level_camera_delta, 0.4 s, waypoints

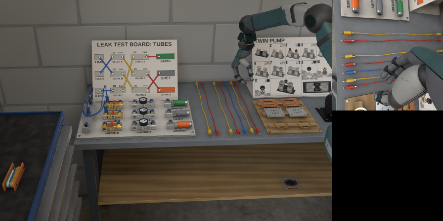R 352 779 1549, 45 80 -40, -59 60 54, 26, tips 15 27 124, 24 67 125, 6 67 126. Base. Camera 1797, 0 52 86, 100 0 0

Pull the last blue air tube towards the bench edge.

R506637500500500500499t500500500 B500500500
